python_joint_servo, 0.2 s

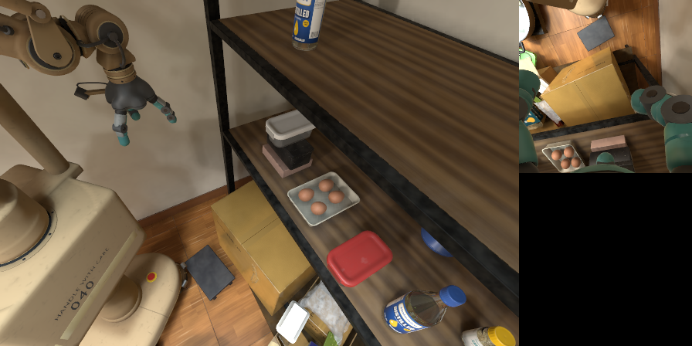R joints -63 -1 126 0 90 -27, 199 324 275, 0 0 -100, 0 100 0, 105, tips 0 -75 120, 33 19 119, -65 38 120. Torso joints 113. Camera 628 -85 680, -16 62 -77, 96 28 3
arm.servo_j([-1.091, -0.014, 2.207, 0.000, 1.571, -0.479])
arm.gripper.move(0.105)
arm.move_thumb(0.000, -0.075, 0.120)
arm.move_index(0.033, 0.019, 0.119)
arm.move_middle(-0.065, 0.038, 0.120)
torso.move(0.113)

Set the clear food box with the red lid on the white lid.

arm.servo_j([-1.090, -0.033, 2.174, 0.000, 1.571, -0.480])
torso.move(0.091)
